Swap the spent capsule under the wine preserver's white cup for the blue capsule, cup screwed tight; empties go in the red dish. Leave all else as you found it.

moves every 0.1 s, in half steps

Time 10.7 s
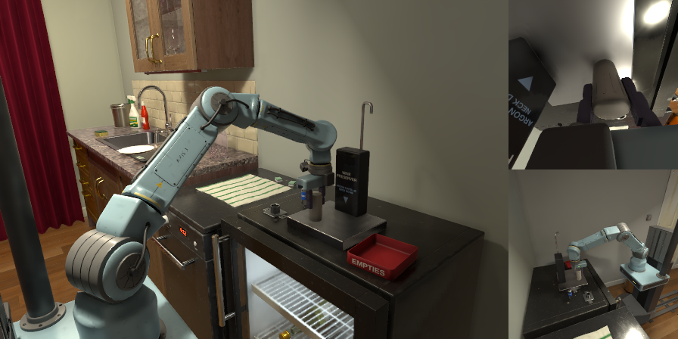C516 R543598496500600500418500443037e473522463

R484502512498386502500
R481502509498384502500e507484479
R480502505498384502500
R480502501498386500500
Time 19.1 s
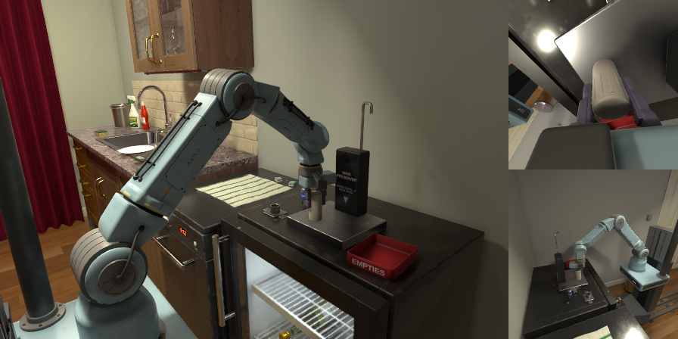C516 R534597491499600501592501539038e484510439

R512502486500390498500
R515502490500392498500
R515500492500398498500
R514500496500408498500
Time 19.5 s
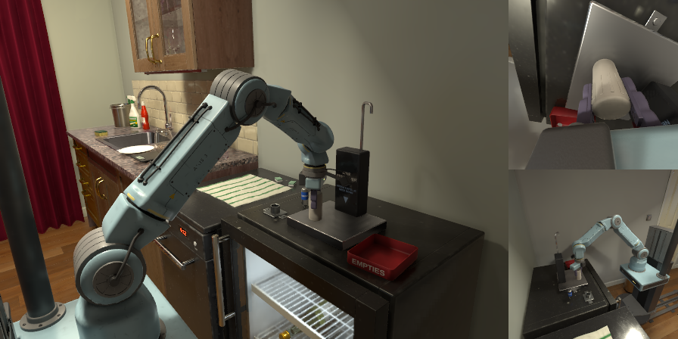C516 R538597489499600500527500596038e490512433

R512500498500424498500e513508490
R508500499500444498500e507504495
R506500499500464498500e504502497
hold
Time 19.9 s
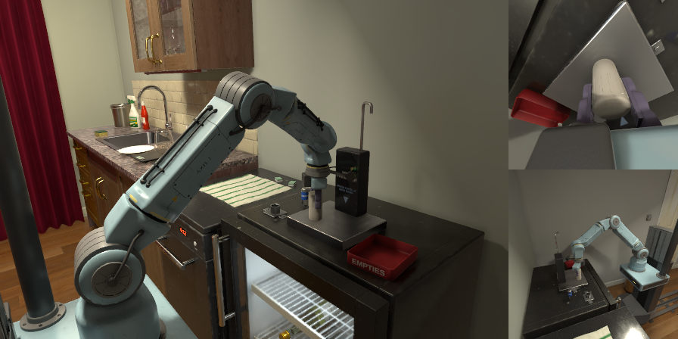C516 R539597489499600500491500600038e493513431

R500500500
hold
hold
hold
R500500500500500498513
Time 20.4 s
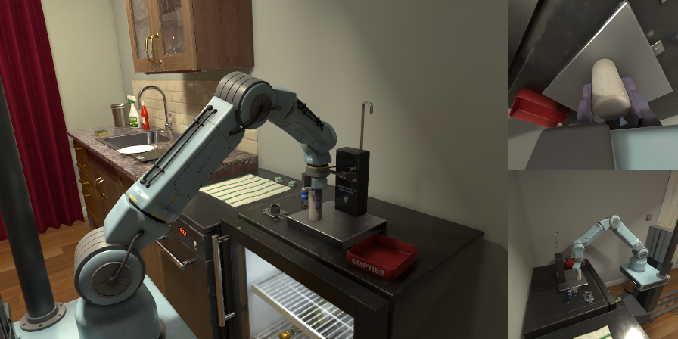C516 R539597489499600500491500600038e493513431

hold
hold
hold
R498500500500502500500
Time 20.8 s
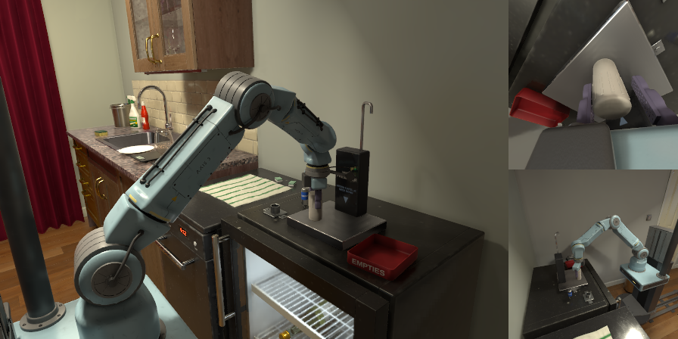C516 R539597488500600500491500600051e493513431

R495502497500520500500
R491502493500542500500
R487502496500566500500
R484500498500586500500
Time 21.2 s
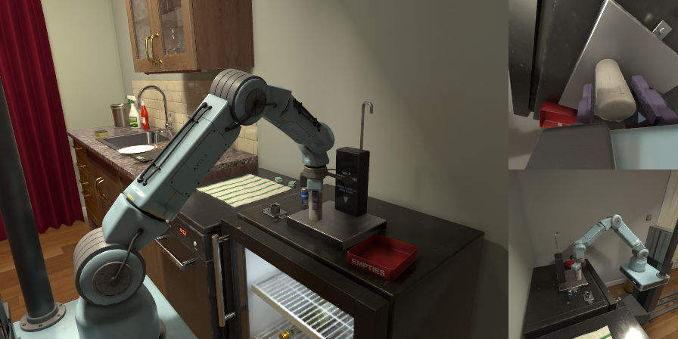C516 R537598488499600500528500596051e490511432

R481500507500598500500
R482500513500604498500
R484500518500606498500
R487498520500610500500
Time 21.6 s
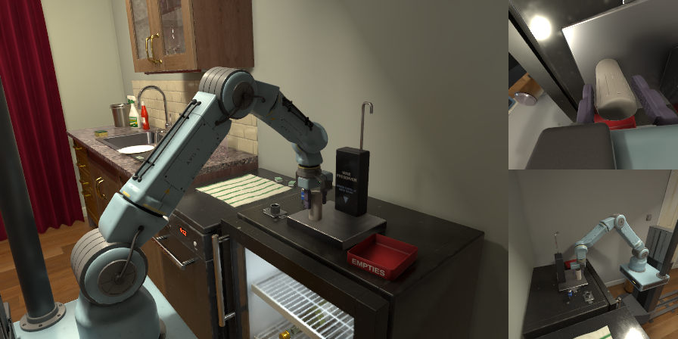C516 R533598490500600500588500547051e484509437

R493498521500610500500
R497500525500612498500
R502500526500614498500
R507500523500614500500
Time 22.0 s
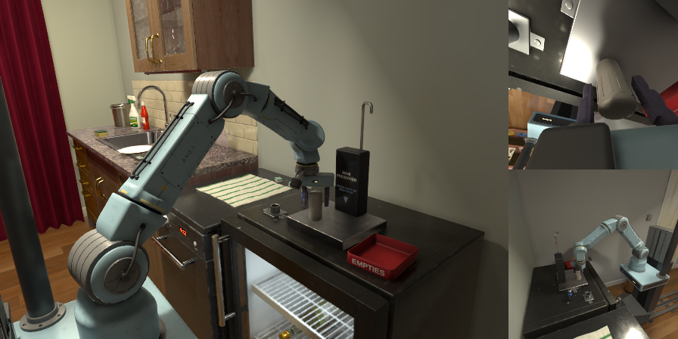C516 R533597495500600500597500475051e479511445

R513502520500612500500
R517502518500612500500
R518500516500612498500
R521500509500614498500
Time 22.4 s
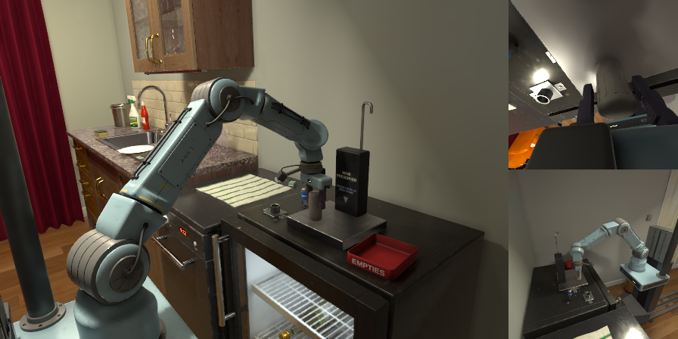C516 R537598499500600500535500406051e477515453

R523500505502614500500
R524500499502614500500
R523500495500614500500e492526531
R523500491500612500500e492526529
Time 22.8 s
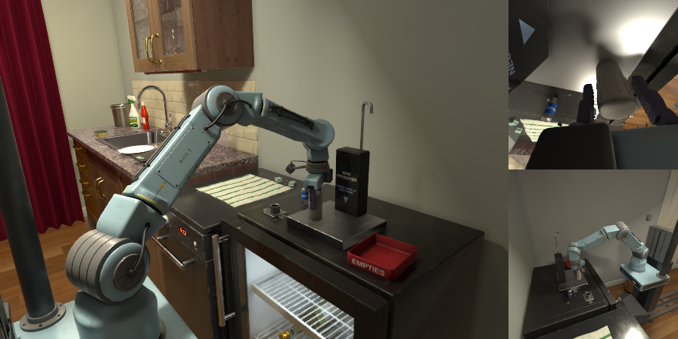C516 R541598499500600500460500408051e475520460

R520500485500612500500e491522525
R515500480500612500500
R509500481500600498500
R506500483500586498500
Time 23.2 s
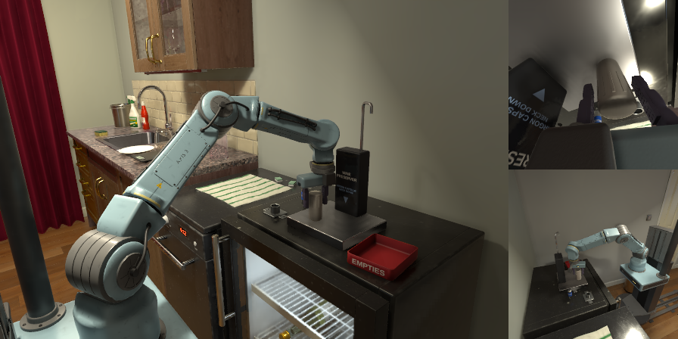C516 R545598495500600500404500473051e473524465

R500500486502566500500
R497500490502546500500
R495498493500528500500
R494500497500514500460
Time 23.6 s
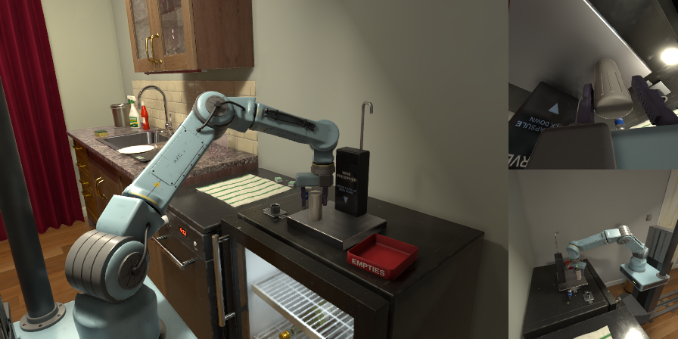C516 R544598493500600500400500505051e471525467

R496500499500506500460
R498500500500502500460
R500500500500500500490
R500500500500500500490
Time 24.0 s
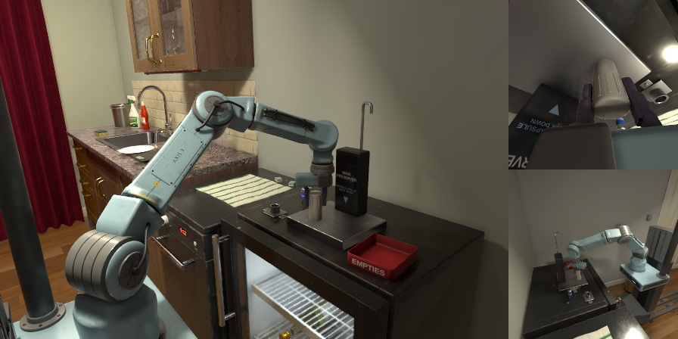C516 R544598493500600500400500506038e470525467

R500500500500500500490
hold
R501500504500484500500
R499500506500462500500
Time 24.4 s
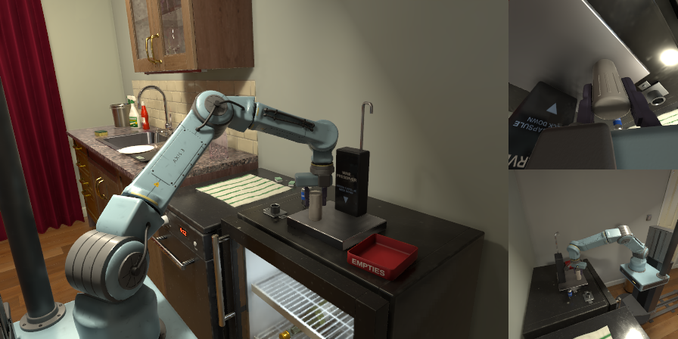C516 R544598493500600500400500498037e470525467

R497500510500438500500
R496502513498418500500
R494502515498402500500
R490502514498392500500
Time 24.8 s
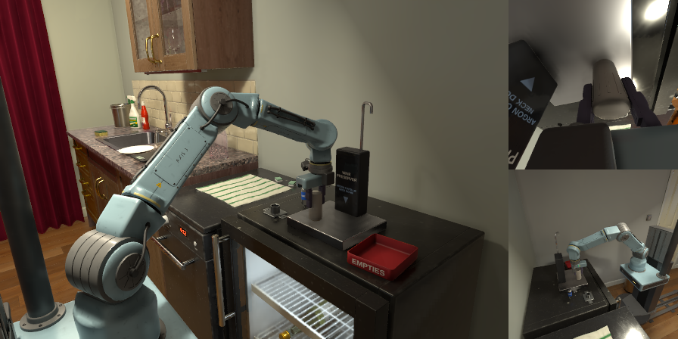C516 R543597496500600501416500446037e473522463

R488502512498388500500
R485502510498386500500
R483502506498386500500
R482502502498386500500
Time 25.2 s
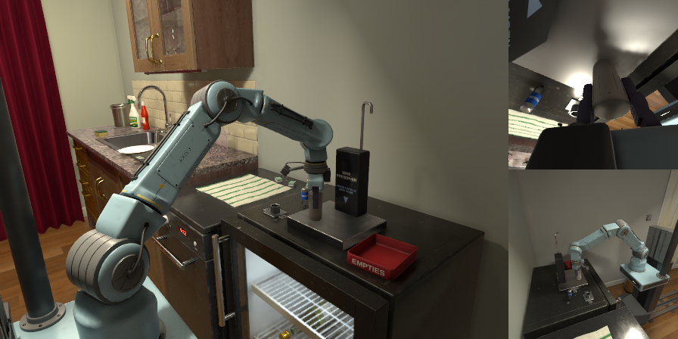C516 R540597498500600501485501401037e475518457

R481502497498386500500
R483502494498386500500
R484502490498386498500
R488502488498386498500
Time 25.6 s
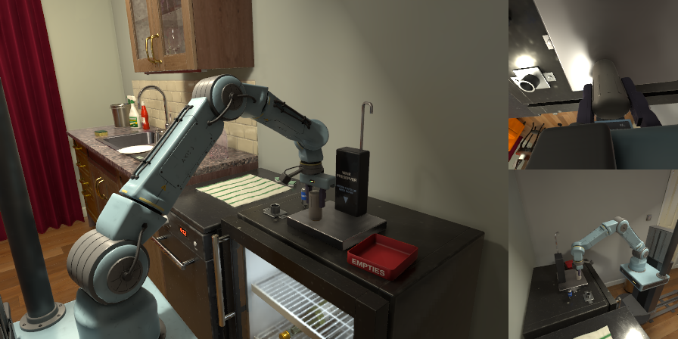C516 R535597497499600501573501432037e478513450

R492502485498388498500e508486473
R494502483498386498500
R498502482498386498500
R501504482498388498500
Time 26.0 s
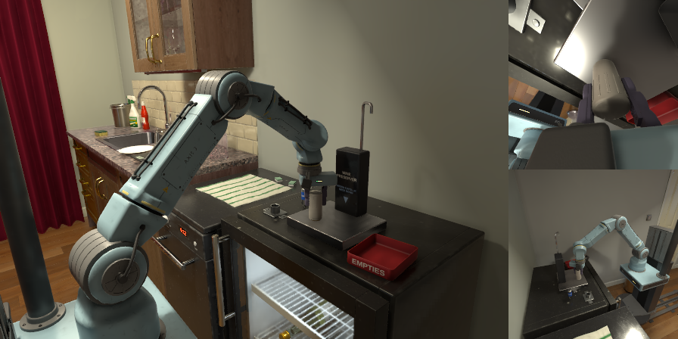C516 R534597493499600500599501511037e482511443

R505504481500388498500
R510504482500390498500
R512502486500390498500
R514502488500392498500
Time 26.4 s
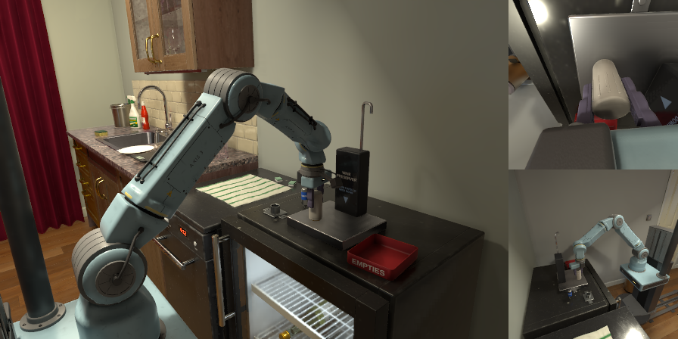C516 R536597490499600500559500581037e487510435

R515502492500398498500
R516500496500412500500
R514500498500426500500
R510500499500446500500
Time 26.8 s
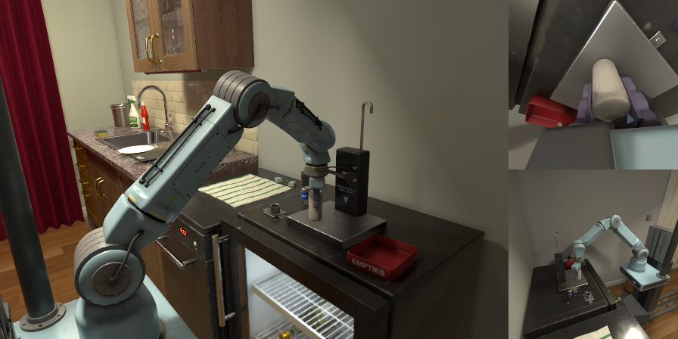C516 R538597489499600500506500600037e492512431

R506500499500468500500
R504500499500486500500
hold
hold
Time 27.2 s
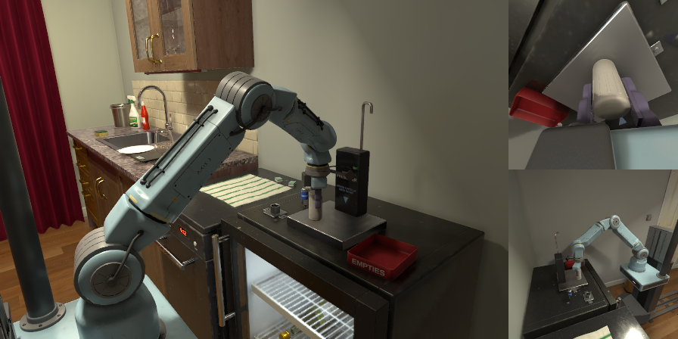C516 R539597489499600500490500599037e493513430

R500500500500502500513
hold
hold
hold
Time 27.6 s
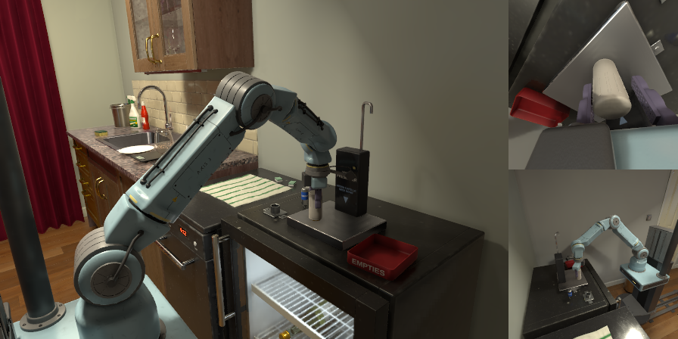C516 R539597488499600500491500600051e493513430

R500500500500504500500
R495502497500522500500
R491504493500544498500
R485502494500568498500
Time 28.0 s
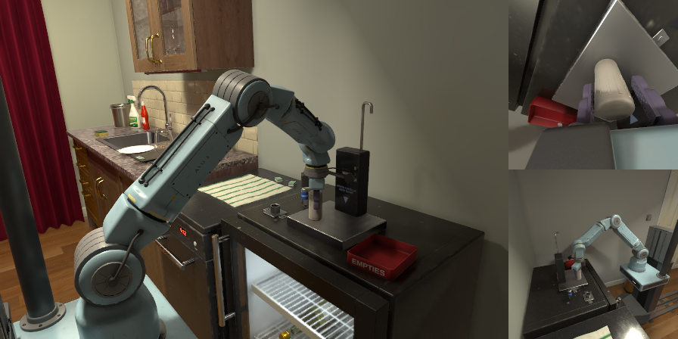C516 R538597488500600500514500599051e492512431

R482500501500586500500
R481500507500596500500
R482500513500600500500
R484498516500604500500
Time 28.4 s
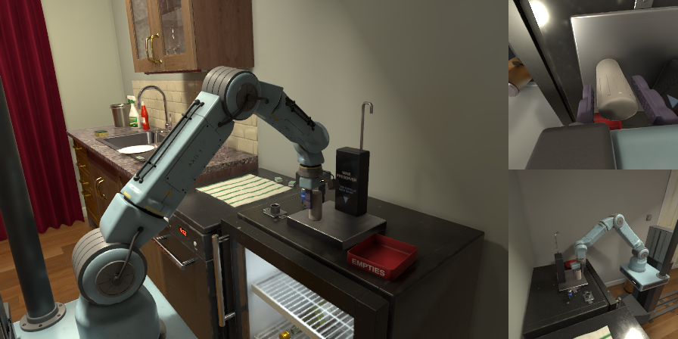C516 R534597489499600500577500564051e486509435

R489500520500608498500
R493500523500610498500e472502542
R497500525500612500500e474508544
R501500524500614500500
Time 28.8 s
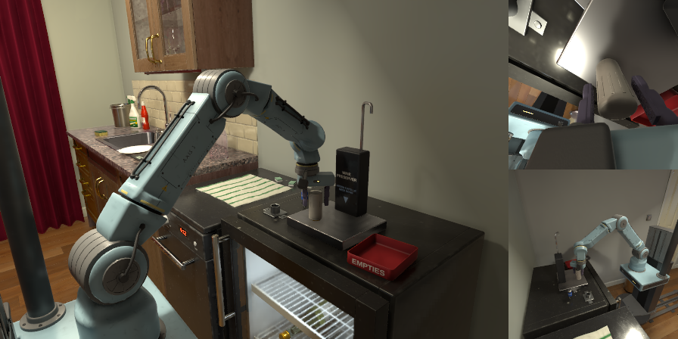C516 R533597494499600500599500485051e480510443

R507500523500612500500
R511500523500612498500
R517500518500614498500
R520500513500614500500
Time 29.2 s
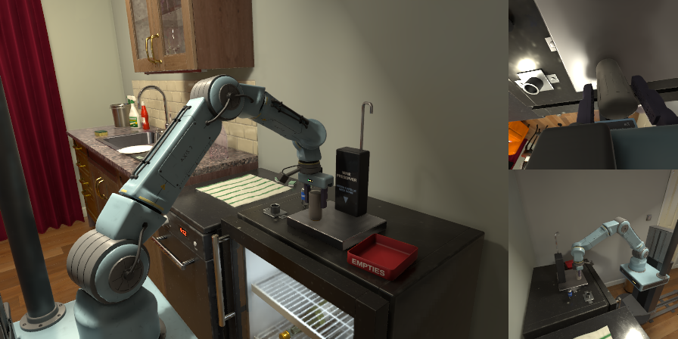C516 R535597498500600500562500422051e477514452

R523500509502612500500
R525500505500612500500
R522500501500612500500
R523500495500614500500
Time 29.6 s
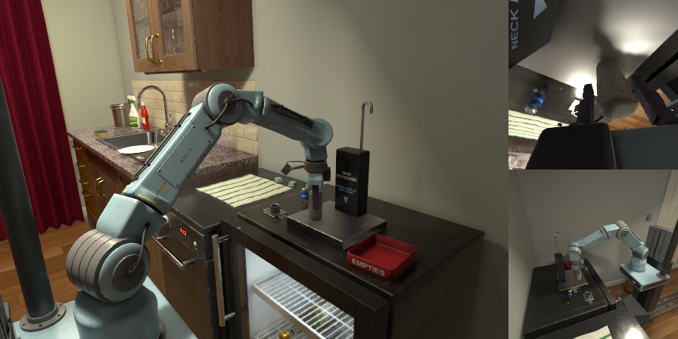C516 R540597499500600500482500402051e476519458

R523500489500614498500
R518502485500614498500
R514500482502612500500
R511500480502602500500e487516522
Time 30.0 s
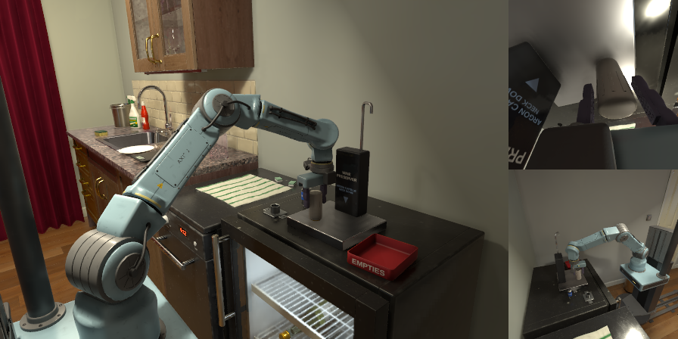C516 R544597496500600500409500458051e474523463

R507500481500586500500
R498500488500564500500
R496500488500546500500
R495500493500528500500
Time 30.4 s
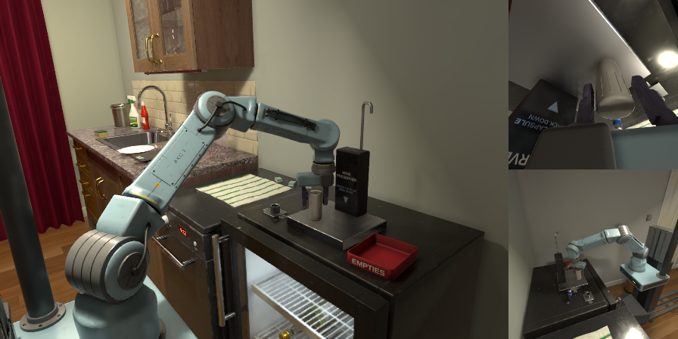C516 R545597493500600500400500499051e471525467

R494500499500514500460
R496500499500506500460
R498500500500502500460
R500500500500500500460
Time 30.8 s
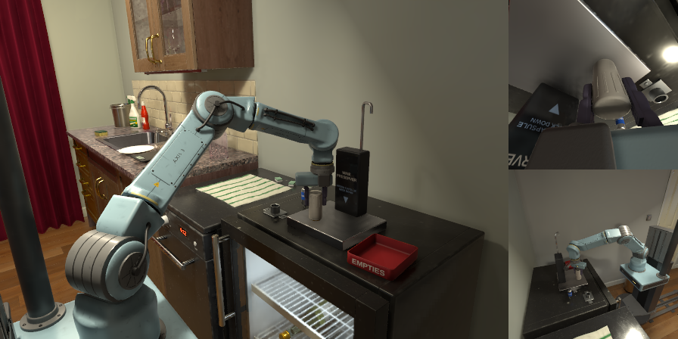C516 R544597493499600500400499506038e470525467

hold
hold
hold
R500500502500484500500
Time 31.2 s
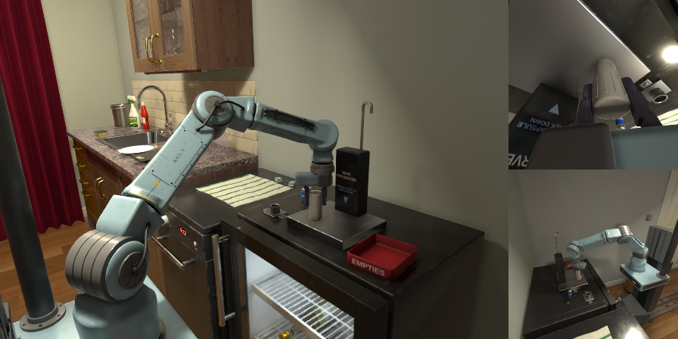C516 R544597493500600500400500505038e470525467

R499500506500462500500
R497500508500438500500
R496500513500418500500
R494500513500404500500
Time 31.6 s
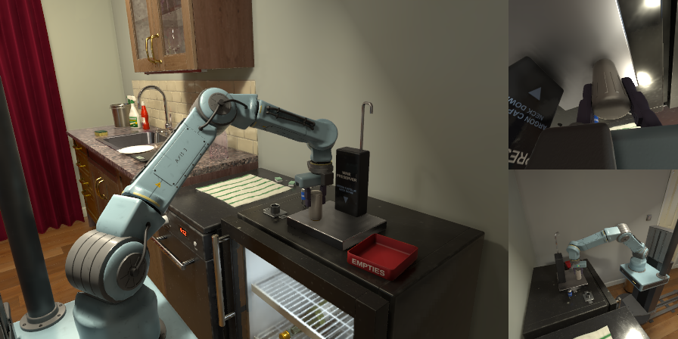C516 R543597495500600500411500455038e472523464

R490500514500392500500
R488500512498388500500
R485500508498386500500
R482502504498386500500
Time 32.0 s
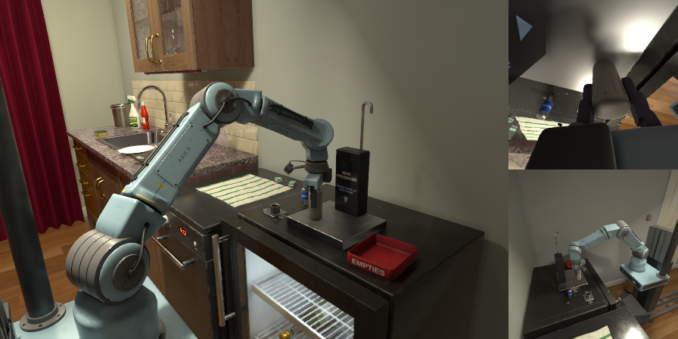C516 R540597498500600500474500403038e475519458

R482502502498386500500
R484502498498386500500
R485502494498386500500
R486502490498386500500
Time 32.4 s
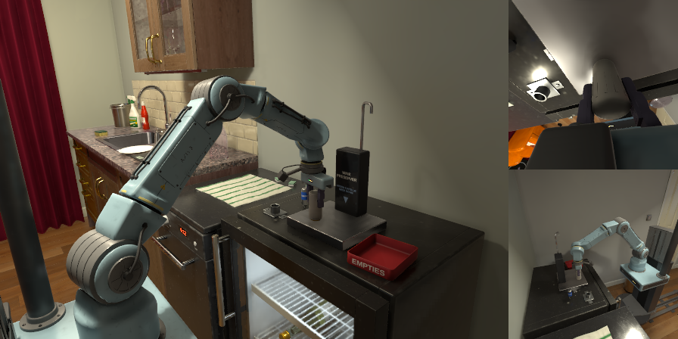C516 R536597497500600501556501417038e477514452

R488502488498386500500
R492502485498386500500
R496502482498386500500e512490472
R498502482498386498500
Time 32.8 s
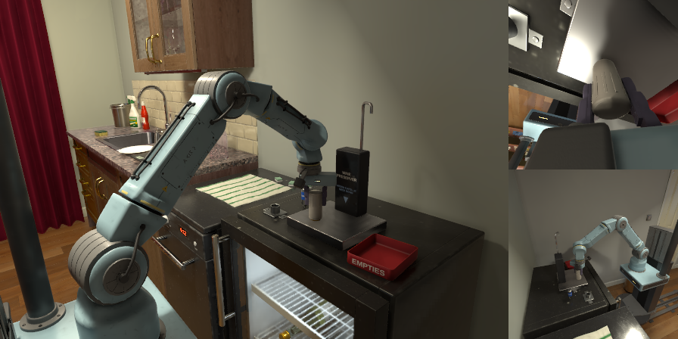C516 R534597494499600501599501489038e480511444

R501502482498386498500
R506502483498388498500
R510502484498390498500
R512502488498394498500
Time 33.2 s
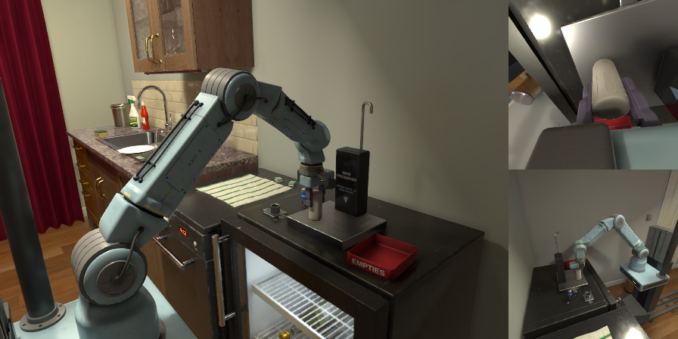C516 R535597490499600501581500559038e485510437

R513498490498396498500
R515496492500400498500
R514494496500410498500
R512494498500424500500
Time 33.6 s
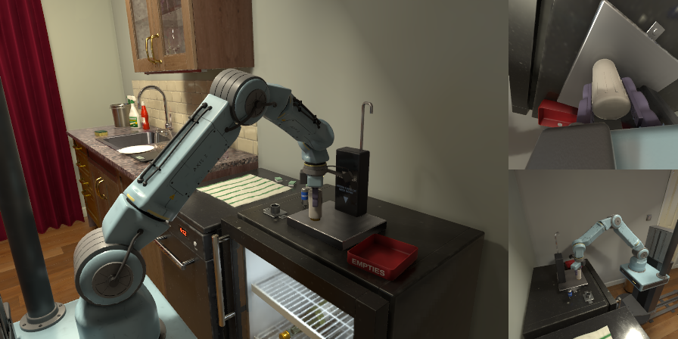C516 R538596489500600500513500599038e490511432

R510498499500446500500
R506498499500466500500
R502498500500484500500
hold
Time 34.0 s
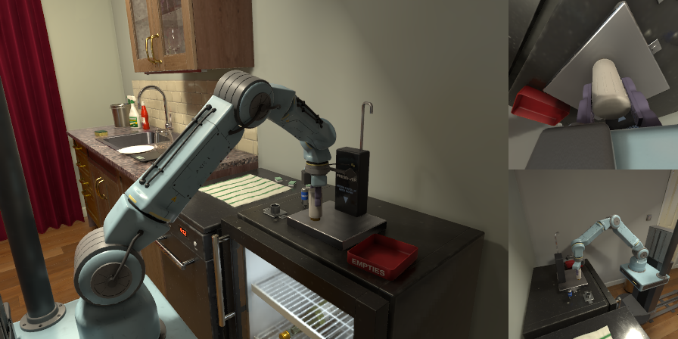C516 R539595489500600500490500600038e492512430

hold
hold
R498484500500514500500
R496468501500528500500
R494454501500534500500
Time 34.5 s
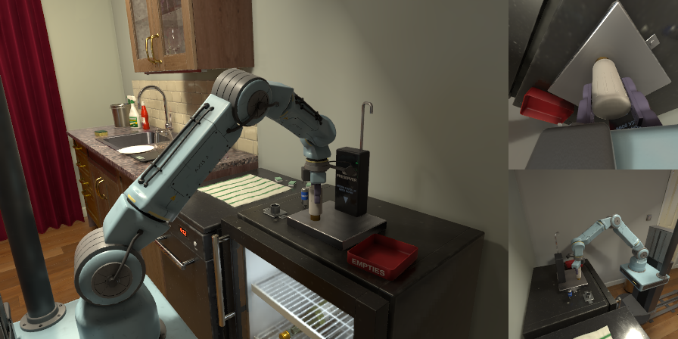C516 R539592489500600500501500600038e491511430

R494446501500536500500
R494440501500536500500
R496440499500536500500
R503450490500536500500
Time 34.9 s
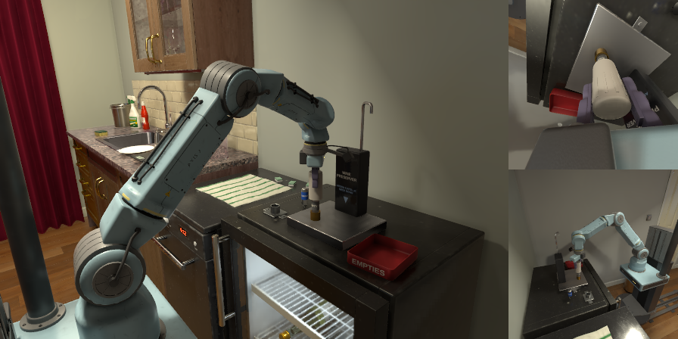C516 R538579489500600500528500596038e486507430

R511462478500536500500
R523476462500536500500
R533492449500536500500
R535506445500536500500
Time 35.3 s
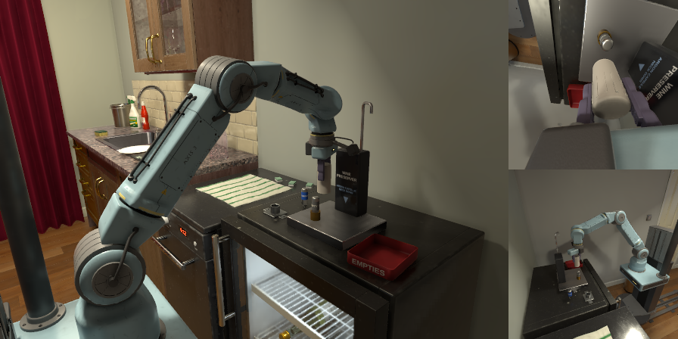C516 R542574481500600500553500585038e485504427

R532516451500536500500
R523528464500536500500
R515544478500536500500
R505558491498536500500
